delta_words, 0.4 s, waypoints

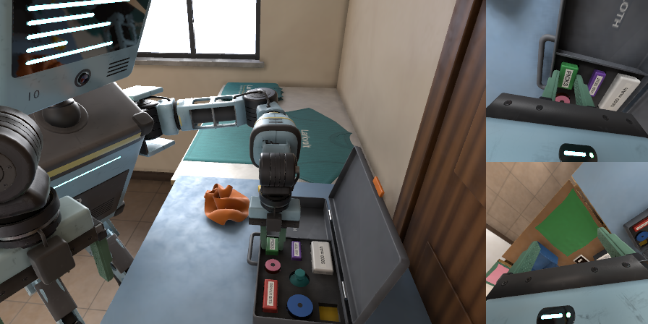R -223 346 257, 0 100 0, 59 0 81, 110. L 68 558 574, 0 100 1, 99 0 -11, 29. Base. Camera 603, 0 50 87, 100 0 0

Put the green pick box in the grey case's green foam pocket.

L down 3 close 29
